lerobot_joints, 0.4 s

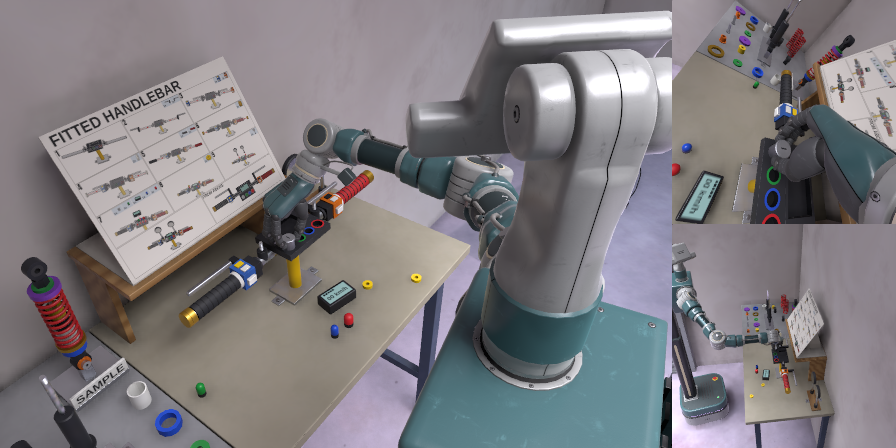R joints 46 61 -39 63 104 -76 -74, 557 -415 196, 3 3 -100, 48 88 4, 17, tips 15 29 124, 23 62 125, 6 61 126, -10 43 56, -22 42 51. Torso joints 770. Base. Camera 45 302 924, 38 -69 -62, -89 -46 -3
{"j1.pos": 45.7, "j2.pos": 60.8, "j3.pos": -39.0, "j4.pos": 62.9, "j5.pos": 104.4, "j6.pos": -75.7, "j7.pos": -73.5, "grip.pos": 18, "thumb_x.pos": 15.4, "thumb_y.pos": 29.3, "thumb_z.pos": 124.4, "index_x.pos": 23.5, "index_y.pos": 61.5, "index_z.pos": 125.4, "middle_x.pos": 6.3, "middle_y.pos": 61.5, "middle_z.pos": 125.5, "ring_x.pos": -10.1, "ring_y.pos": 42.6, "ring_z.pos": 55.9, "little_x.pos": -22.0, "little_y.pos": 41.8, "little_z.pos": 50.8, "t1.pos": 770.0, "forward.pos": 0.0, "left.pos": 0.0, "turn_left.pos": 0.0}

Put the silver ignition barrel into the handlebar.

{"j1.pos": 45.7, "j2.pos": 59.7, "j3.pos": -39.4, "j4.pos": 60.9, "j5.pos": 104.1, "j6.pos": -76.3, "j7.pos": -74.8, "grip.pos": 1, "thumb_x.pos": 18.3, "thumb_y.pos": 60.4, "thumb_z.pos": 111.4, "index_x.pos": 21.5, "index_y.pos": 46.5, "index_z.pos": 119.4, "middle_x.pos": 5.3, "middle_y.pos": 46.5, "middle_z.pos": 118.5, "ring_x.pos": -10.6, "ring_y.pos": 42.1, "ring_z.pos": 56.5, "little_x.pos": -21.3, "little_y.pos": 41.0, "little_z.pos": 51.4, "t1.pos": 769.8, "forward.pos": 0.0, "left.pos": 0.0, "turn_left.pos": 0.0}
